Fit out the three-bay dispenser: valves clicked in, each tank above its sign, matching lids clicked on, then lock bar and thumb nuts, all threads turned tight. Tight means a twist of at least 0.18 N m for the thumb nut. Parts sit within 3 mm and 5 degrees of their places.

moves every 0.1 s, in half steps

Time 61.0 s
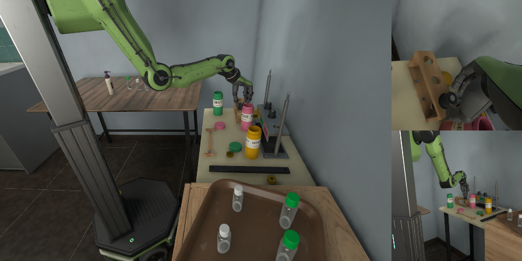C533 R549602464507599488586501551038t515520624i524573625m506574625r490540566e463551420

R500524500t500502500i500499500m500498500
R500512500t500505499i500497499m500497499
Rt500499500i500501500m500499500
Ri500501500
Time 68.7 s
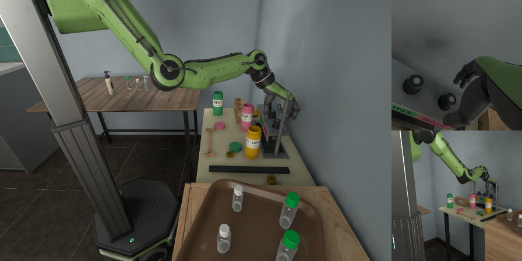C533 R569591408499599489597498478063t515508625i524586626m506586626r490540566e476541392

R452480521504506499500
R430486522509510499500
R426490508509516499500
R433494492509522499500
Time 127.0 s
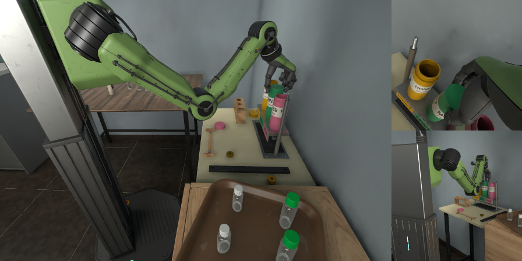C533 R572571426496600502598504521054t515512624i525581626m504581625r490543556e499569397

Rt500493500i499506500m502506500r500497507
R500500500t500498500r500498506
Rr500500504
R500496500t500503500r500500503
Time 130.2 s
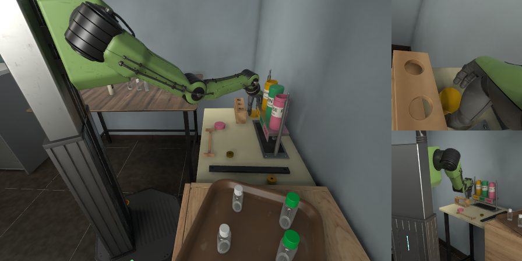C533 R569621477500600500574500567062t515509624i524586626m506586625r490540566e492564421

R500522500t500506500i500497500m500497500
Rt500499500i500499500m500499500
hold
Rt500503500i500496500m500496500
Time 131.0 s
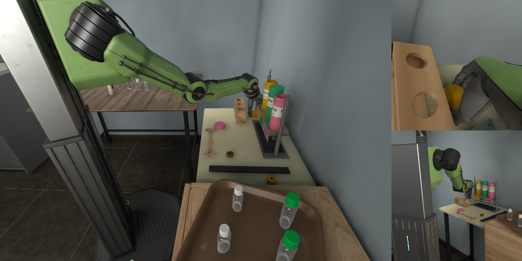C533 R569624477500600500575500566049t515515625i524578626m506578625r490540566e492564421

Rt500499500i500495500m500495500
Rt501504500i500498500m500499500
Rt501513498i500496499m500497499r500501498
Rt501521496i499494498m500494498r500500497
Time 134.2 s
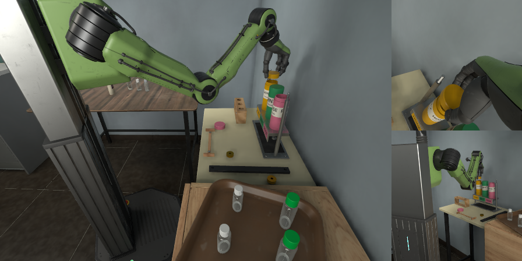C533 R574564445499600501590500543045t515517624i524577626m506576625r489543556e502560410

R503514497
R501500498
R501500498500500500500
R500502500t502524495i498487498m500488497
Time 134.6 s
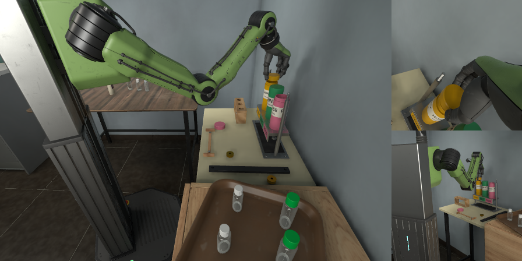C533 R574565445499600501590500543045t515517624i524577626m506576625r489543556e501561409

R500512500t504538488i498480495m500481493r500500501
R498526499500502500500t505545484i498476494m500478492
R498532499t505546482i498475493m500477491
R498530499m499477492r500500499
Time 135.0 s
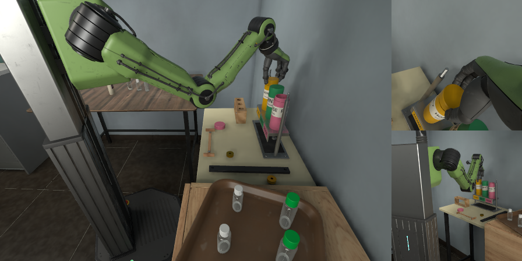C533 R574570445499600502591500542044t516517624i525576625m507576625r489543557e500564409

R498532499500500500500t505546482
R496532499
R496532499
R497530501
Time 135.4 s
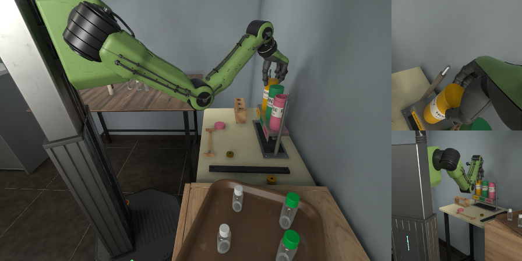C533 R574571445502600502591498542043t515518624i524577625m506576625r489543556e498565408

R499530502
hold
Rt503536489i498481496m500483495
R499526502t501513498i499494499m500494499
R499520502t500499500i500501500m500501500
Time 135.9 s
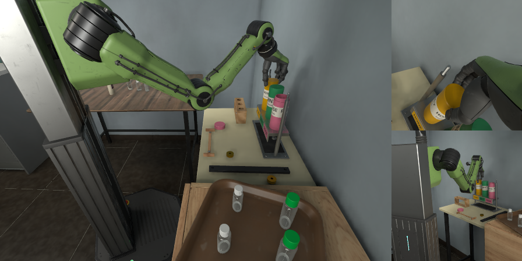C533 R574571445501600502591498542045t514517624i524577625m505576625r489543556e498565408

R499514502t500498500i500502500m500502500
R499504502t501497500i500503500m500503500
R499492502t501497500i500504500m500503500
R500486500t501488499i500511500m500511500r500498504
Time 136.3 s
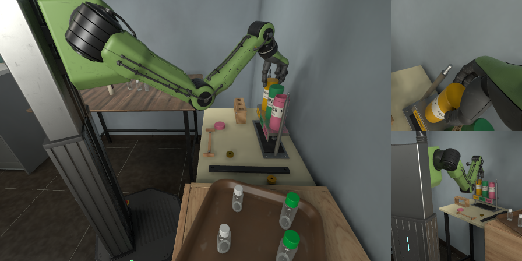C533 R574572445499600502591500542053t515513624i524582625m505580625r489543556e498565408

Rt500491500i500507500m501508500r500499505
Rt500495500i499503500r501499505
Rr501499506
R500498500t500501500
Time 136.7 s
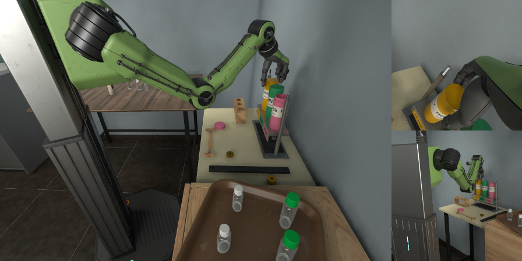C533 R574571445499600502591500542067t515506624i524587625m506587625r490541563e499565409

Rr500499504
Rt500501500
R500490500m500499500
R500472500
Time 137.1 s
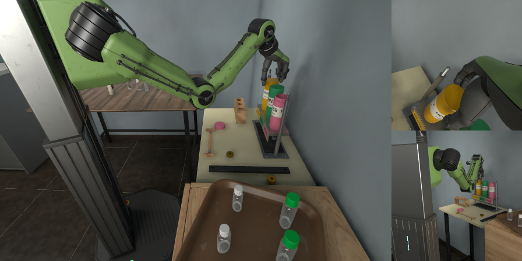C533 R574569445499600502591500542066t515506624i523587625m506587625r490540566e499564409

R497462491500502500500t500501500
R494466473500508500500
R491470449498514499500
R485470426498518499500
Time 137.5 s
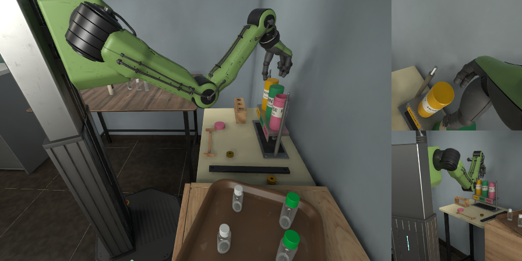C533 R572562438500600501593500536065t515507624i523587625m506587625r490540566e501563406

R482470417498522499500
R484472424497522501500
R489482446497516501500
R494492477
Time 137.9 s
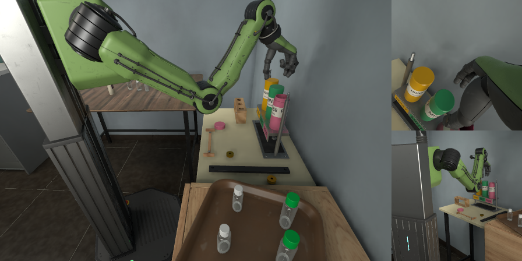C533 R569557424500600500597500523065t515507624i523587625m506586625r490540566e503564398

hold
hold
R501500498
B500500499
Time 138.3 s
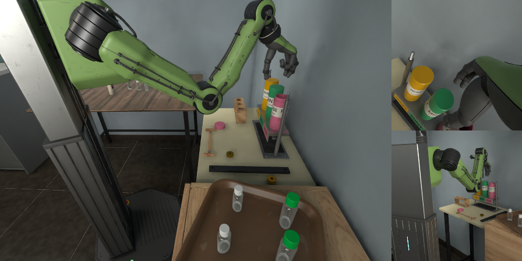C533 R569557424500600500597500523065t515507624i523587625m506586625r490540566e503564398

B500500493
B500500484
B500500474
B500500465
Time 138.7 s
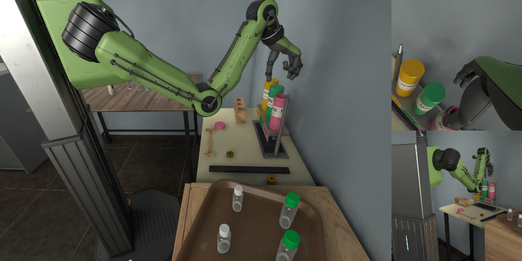C533 R570557415500600500598500518065t515507624i523587625m506586625r490540566e503564394

R501500498500502500500 B500500457
B500500450
B500500444
R498500499 B500500437
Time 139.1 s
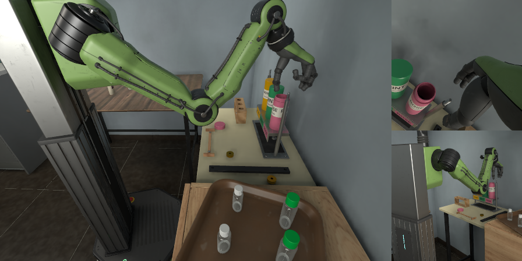C533 R568557391500600500600500502065t515507624i523587625m506586625r490540566e499564381

B500500431
B500500426
B500500422
B500500418
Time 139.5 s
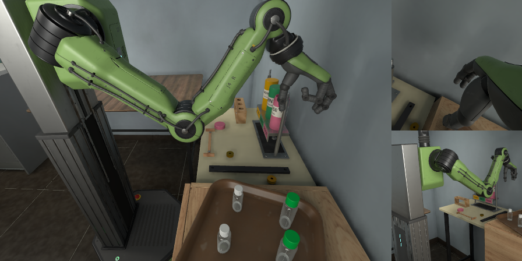C533 R559557356500600500598500480065t515507624i523587625m506586625r490540566e490564362

R498498499 B500500416
B500500415
B500500414
R500500500 B500500414
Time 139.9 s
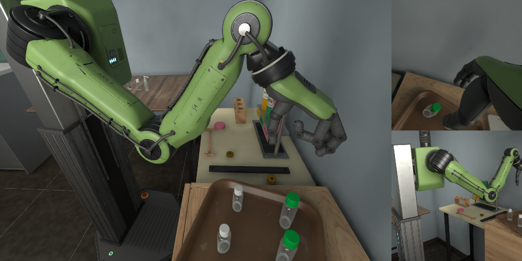C533 R540557320500600500590500457065t515507624i523587625m506586625r490540566e475564343

B500500415
B500500418
B500500421
B500500425
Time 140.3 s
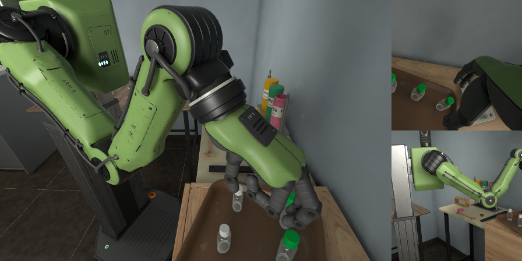C533 R514557291500600500578500437065t515507624i523587625m506586625r490540566e456564329

B500500429
B500500435
B500500442
R502500501 B500500449
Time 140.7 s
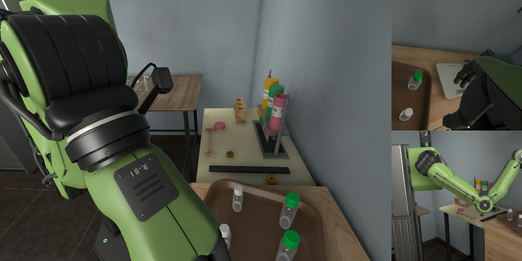C533 R490557274500600500565500424065t515507624i523587625m506586625r490540566e439564321

B500500456
B500500464
R500500500500500500500 B500500472
R502500501 B500500481
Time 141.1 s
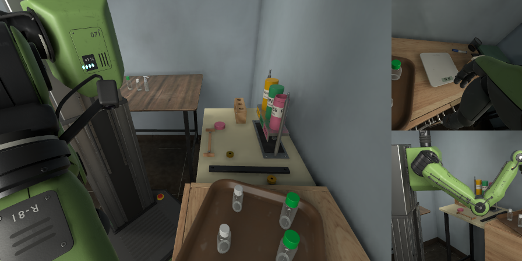C533 R476557266500600500557500418065t515507624i523587625m506586625r490540566e428564318

B500500490
B496500497
R502500501 B486500500
B472500501
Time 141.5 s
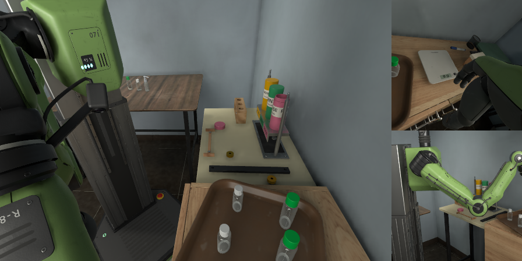C533 R473558268500600501556501417065t515507624i523587625m506586625r490540566e425564319

B458500500
B447500500
B440500500
B438500500
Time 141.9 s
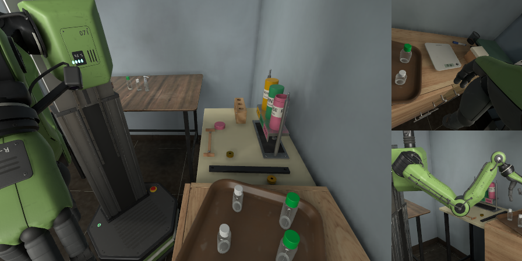C533 R457557285500600500556500417065t515507624i523587625m506586625r490540566e411564335

B441500500
B448500500
B458500500
B471500500
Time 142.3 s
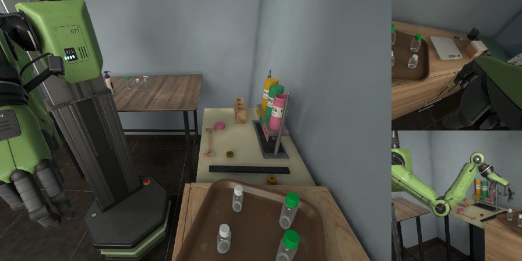C533 R443557301500600500556500417065t515507624i523587625m506586625r490540566e396564351

B486500500
B497500503
B501500509
B501500517
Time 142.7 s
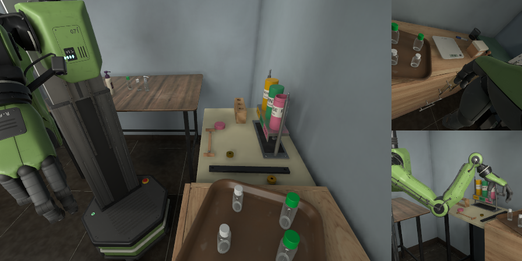C533 R445558302500600501557500418065t515507624i523587625m506586625r490540566e395564354

B500500525
B500500533
R501498503 B499500541
R504500501 B500500547
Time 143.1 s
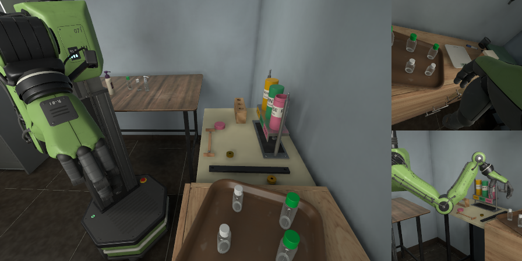C533 R459557311500600500565500424065t515507624i523587625m506586625r490540566e404564356

B500500554
B500500559
B500500565
R502500501500498500500 B500500570
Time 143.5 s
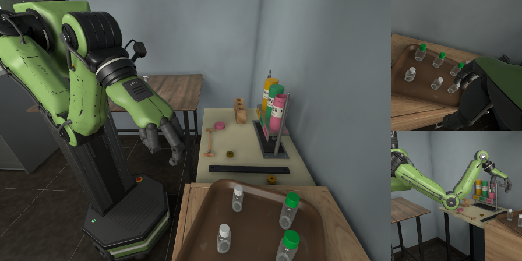C533 R482557328500600501578500437065t515507624i523587625m506586625r490540566e419564363

R502500501 B500500575
B500500579
B500500581
B500500584
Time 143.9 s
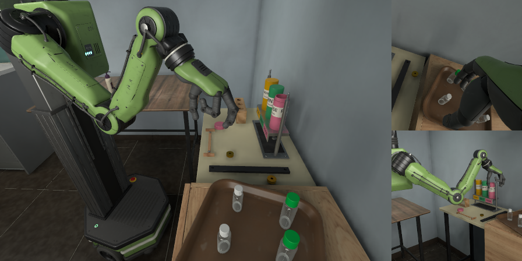C533 R508557356500600500590500457065t515507624i523587625m506586625r490540566e438564375

B500500586
R499500502 B500500587
B500500587
B500500587
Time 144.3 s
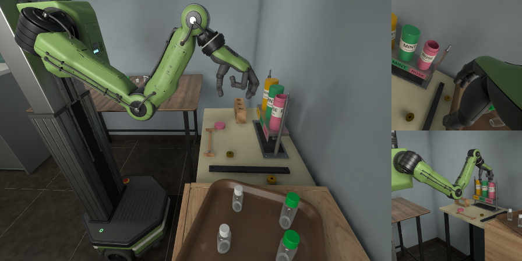C533 R527557393500600500598500481065t515507624i523587625m506586625r490540566e454564393

B500500586
B500500583
B500500580
B500500577
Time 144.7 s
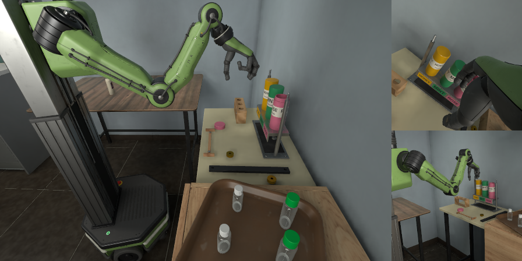C533 R536557431500600500600500505065t515507624i523587625m506586625r490540566e466564414

B500500573
B500500569
B500500563
B500500558
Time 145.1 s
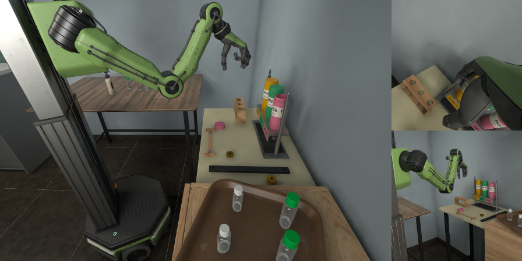C533 R537557463500600500597500525065t515507624i523587625m506586625r490540566e471564433

R501500498 B500500551
B500500545
R501500498500500500500 B500500537
B500500530
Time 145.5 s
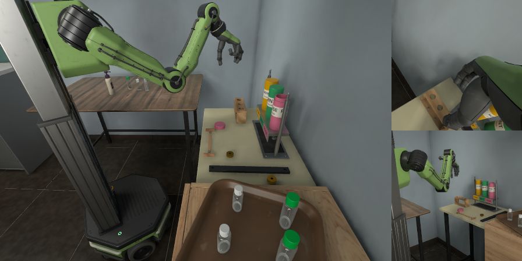C533 R534557482500600500593500536065t515507624i523587625m506586625r490540566e472564446

B500500522
B500500515
R499500497
hold
